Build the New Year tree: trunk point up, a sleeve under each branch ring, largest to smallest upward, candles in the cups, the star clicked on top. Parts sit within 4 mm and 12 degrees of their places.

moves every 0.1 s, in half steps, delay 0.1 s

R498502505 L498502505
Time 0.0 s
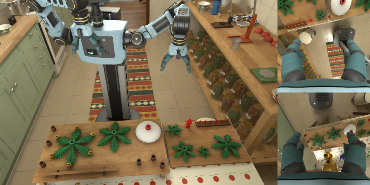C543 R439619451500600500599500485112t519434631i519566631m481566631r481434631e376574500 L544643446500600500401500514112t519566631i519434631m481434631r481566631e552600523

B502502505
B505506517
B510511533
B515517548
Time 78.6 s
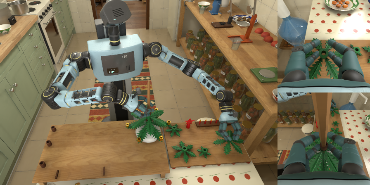C543 R510679410582557505506500400016t519484631i519516631m481517632r481484631e392667422 L616717393504557418400500495017t519517631i519483631m481482631r481518631e582688508

Rt500474500i500526500m500519499r500481499 L475466506500508500500
R498498504m500523499r500477499 L455440508500514500500e513476515
R497494503m500521500r500479500 L438416511500518500500m500511496r500489497
R488482503m500513500r500487500 L421396514500524500500
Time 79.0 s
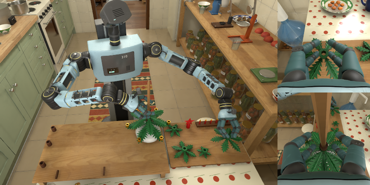C543 R510679410582557505506500400064t519459631i519539632m481533631r481467630e392667422 L611710393500557418400500500018t519517631i519483631m481482631r481518631e584686510

R476470500r500494501 L408382518500528500500
R444470497r500497501 L402374517500532500500
R411478492500502500500 L400372518500532500500
R379496480500506500500 L400370516499532502500m500511496
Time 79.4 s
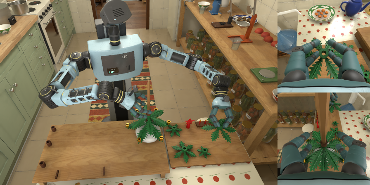C543 R504674409582557505506500400069t519457631i519542631m481542631r481458631e389665423 L595690396487557419401500517018t519517631i519483631m481482631r481518632e587679513

R361512467500510500500 L402370517499532502500r500488496
R352526454500514500500e383504570 L402370517499532502500
R348534448500518500500 L402370517500532500500
R347536446501520503500 L402370517500532500500m500512496
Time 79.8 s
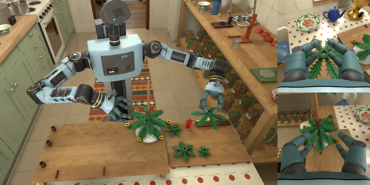C543 R480677403583556499499499400069t519457631i519543631m481542631r481457631e370667432 L578667398471557423406500535018t519517631i519483631m481482631r481518632e587675508

R345538445501520503500 L401372519500532500500
R345538445501518503500 L402372517500530500500
R345540445500518500500 L402372517500530500500r500487495
R345538445500520500500 L401374519499530502500
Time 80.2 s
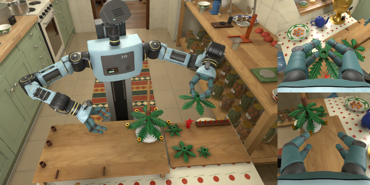C543 R453683392582557489487500401069t519457631i519543631m481542631r481457631e353665447 L560645401458558430415500552018t519517631i519483631m481482631r481518632e585669495

R346538443499520502500 L399378520499532502500
R347538446501520503500 L393384522499532502500r500487495
R347538446501520503500 L388394524500532500500
R347538446499520502500 L385414527500532500500m500513496
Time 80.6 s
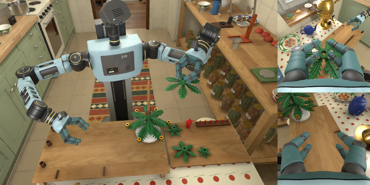C543 R426690382580557480475500403069t519457631i519543631m481542631r481457631e345661459 L542623405445558440426500567018t519517631i519483631m481482631r481518631e579657480

R348538444499520502500 L386436527498530499500r500487495
R348538444499520502500 L406464523499524502500
R351540445499520502500 L429486520499518502500
R369544449499518502500 L453500516499512502500m500514495r500487495e491502491
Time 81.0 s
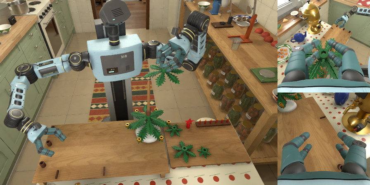C543 R398697371577557470464500407069t519457631i519543631m481542631r481457631e343659463 L522613409436558450439500579018t519517631i519483631m481482631r481518631e570648471

R395548456501516503500 L466508513499508502500
R436546466501512503500 L464522508499508502500
R472540479 L456536504500508500500r500486495
R496526489 L461542500500506500500
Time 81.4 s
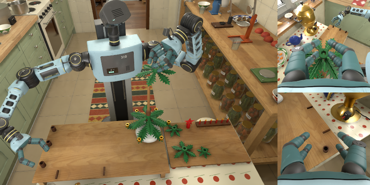C543 R381706363574557464456500410069t519457631i519543631m481542631r481457631e346664459 L513616410432558454444500583018t519517631i519483631m481482631r481518631e569651469

R502512496500502500500 L470536497m500515495
R502504501 L486522498
L496510500m500515494
Re501494498
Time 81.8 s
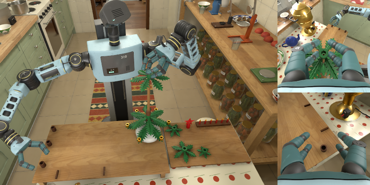C543 R381708362574557464455500411069t519457631i519543631m481542631r481457631e346665458 L509621410432558455445500583018t519517631i519483631m481482631r481518631e569654469

hold
Lm500515494
hold
hold
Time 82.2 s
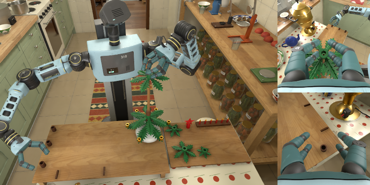C543 R381708362573557463455500411069t519457631i519543631m481542631r481457631e346664458 L509621409432558455445500583018t519517631i519483631m481482631r481518631e569654469

hold
Lm500516494
R503496503 L503500503
R505496502 L505500504r500485495
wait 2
R503498503
hold
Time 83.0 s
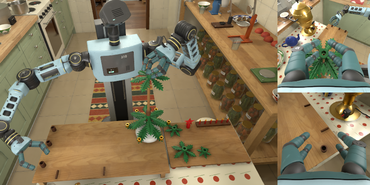C543 R381708362574557463455500411069t519457631i519543631m481542631r481457631e346664458 L509621410432558455445500583018t519517631i519483631m481482631r481518631e569654469

hold
R501518503t500510500i500490500m500489501r500511500 L497512501498502504500
R502538501t500512500i500488500m500487501r500512500 L494524499498502505500r500484494
R502544501t500512500i500488500m500488500r500512500 L494536499m500517494
R500534500t500512500i500488500m500488500r500512500 L497544501
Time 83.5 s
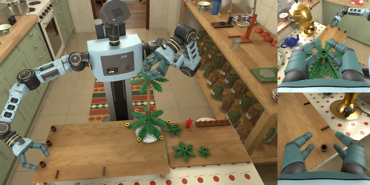C543 R381712362574557464455500411052t519466631i519535631m481534632r481466631e346665457 L508624409430556455445500584018t519517631i519483631m481482631r481518631e569657469

R501518503t500512500i500488500m500487500r500512500 L500560504
Rt500513500i500487500m500488500r500512500 L502580505
Rt500502499i500497499m500498499r500503499 L502604505
Rt500510497i500485496m500486496r500514496 L503622503
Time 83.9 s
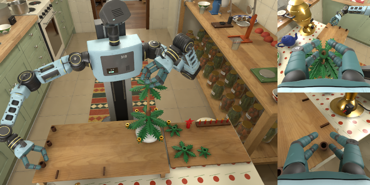C543 R381716362574557464455500411024t519481631i519521631m481520631r481479631e347666457 L508639409430555455445500584018t519517631i519483631m481482631r481518631e573668474

Rt500503500i500495500m500496500r500505500 L503632503500502500500r500483494
R501496503t500509497i500487496m500486496r500513496 L501632503
R501480503t500516493i500476488m500473487r500527487 L501618503
R501464503t500522488i500468479m500464477r500536478 L500598504m500517493
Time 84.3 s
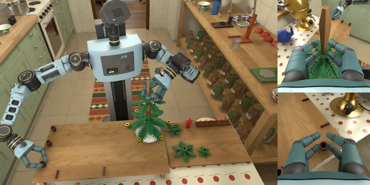C543 R381716362574557464455500411009t519487629i519512629m481516631r481483630e347666457 L508659409430555455446500584018t519517631i519483631m481482631r481518631e575679481

R501454503t500513493i500480487m500470482r500530483 L500568504r500483493
R501456503t500490505i500513506m500501501r500501501 L500544504
R501468503i500514506m500502502 L501522503
R502482501m500502502
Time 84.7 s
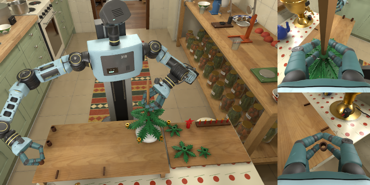C543 R381708362573557463455500411000t519490628i519506627m481516630r481482631e346664458 L508671409430555455446500584018t519517631i519483631m481482631r481518631e576686488

hold
Rt500499500i500503501r500503500
Rm500498500r500503500 Lr500482493
Rm500497500 L501500503m500518493
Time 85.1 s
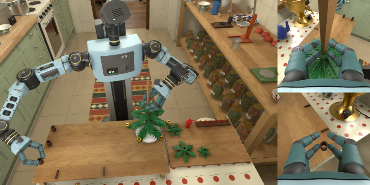C543 R381707362573557463455500411017t519483631i519517631m481519632r481483632e346664458 L508672409430555455446500584018t519517631i519483631m481482631r481518631e576687488

Rt500501500i500499500m500497499
Rm500496499r500503499
hold
hold
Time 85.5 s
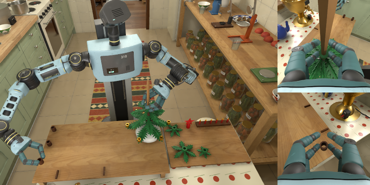C543 R381707362574557463455500411016t519484631i519516631m481518632r481483632e346664458 L508672409430555455446500584018t519517631i519483631m481482631r481518631e576687489

R516486509m500496498r500504498 Lt500512500i500488500m500506495r500494495
R534474518m500495498 Lt500523500i500476500m500492498r500508498
R560454527 Lt500525500i500474500m500483499r500517499
R583438536 L505496504m500479500r500521500
R605422544m500495498r500505498 L510484507m500480501r500520501
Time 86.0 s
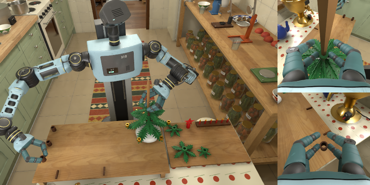C543 R386704364573557463455500411015t519484631i519516631m481517631r481483631e345662460 L508672409430555455446500584054t519536632i519466632m481477630r481523630e576687488

R618412549 L520470514m500486501
R625406553m500495498 L544468529r500508501
R627406554 L568472544
R629406554 L576480550
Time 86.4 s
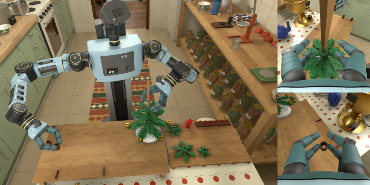C543 R406689372573558463455500411015t519484631i519516631m481517631r481483631e343657465 L511668411430555455446500584071t519544632i519456631m481457631r481542631e578685490

R629406554m500495498r500506498 L569486547
R627406554 L551490537
R625406553m500494498 L541492530e518486539
R625406553m500494499e541514420 L546492530
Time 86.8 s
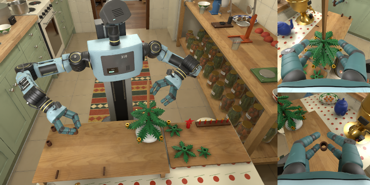C543 R432671382573558463455500411015t519484631i519516631m481517631r481483631e346659458 L524665420430555455446500584072t519544632i519456631m481456631r481544631e583683502

R625408553r500507498e554504410 L559490535
R627406554 L578488542501500498500
R627406554 L588486542
R625408553m500493498 L577490529
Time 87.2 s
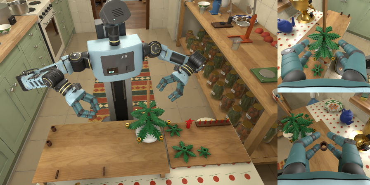C543 R451656390573558463455500411015t519484631i519516631m481517631r481483631e353659446 L533664425430555455446500584072t519544632i519456631m481456631r481544631e586680509

R625408553 L559494511
R625408553e617436426 L542496490
R625408555r500507498 L534498478
R625408555r500508498 L529498465
